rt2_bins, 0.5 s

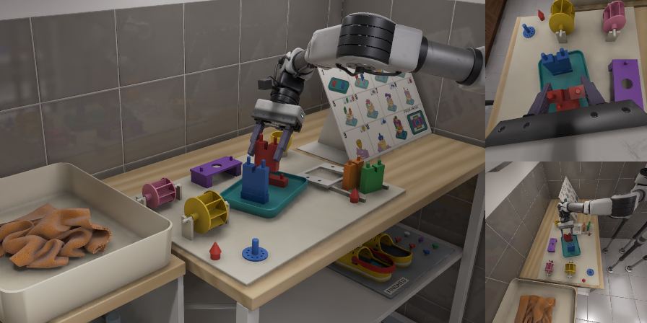R 732 194 107, -10 64 -76, 99 15 0, 55. Base. Camera 28 1183 590, 57 -73 -38, -78 -62 2

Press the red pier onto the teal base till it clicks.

0 121 113 122 123 127 128 150 128 128 128
